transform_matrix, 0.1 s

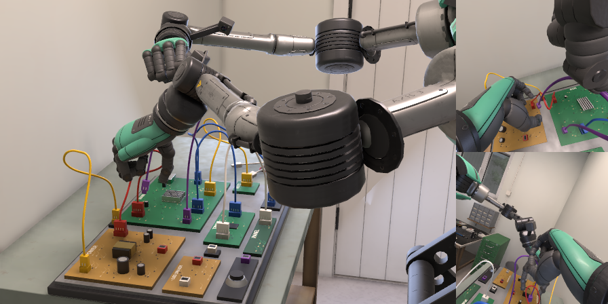R 521 17 252, -35 59 -72, -5 76 65, 0, tips 18 38 106, 20 51 108, 6 44 66, -10 42 59, -21 41 54. L 572 75 131, 7 -36 -93, -99 -16 -1, 26, tips 15 -18 124, 15 -75 126, 7 -44 74, -10 -40 66, -21 -40 59. Base. Camera 183 1012 514, 25 -91 -32, -97 -26 0
right matrix: -0.934 -0.047 -0.355 0.521 -0.264 0.760 0.594 0.017 0.242 0.648 -0.722 0.252; gripper: 0.000; thumb: 0.018 0.038 0.106; index: 0.020 0.051 0.108; middle: 0.006 0.044 0.066; ring: -0.010 0.042 0.059; little: -0.021 0.041 0.054
left matrix: 0.143 -0.988 0.065 0.572 -0.918 -0.157 -0.363 0.075 0.369 -0.008 -0.929 0.131; gripper: 0.026; thumb: 0.015 -0.018 0.124; index: 0.015 -0.075 0.126; middle: 0.007 -0.044 0.074; ring: -0.010 -0.040 0.066; little: -0.021 -0.040 0.059
base: 0.000 0.000 0.000

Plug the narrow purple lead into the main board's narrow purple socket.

right thumb: 0.018 0.042 0.104; index: 0.020 0.048 0.105; little: -0.022 0.041 0.053
left gripper: 0.027; thumb: 0.015 -0.018 0.125; middle: 0.007 -0.044 0.073; little: -0.021 -0.040 0.060
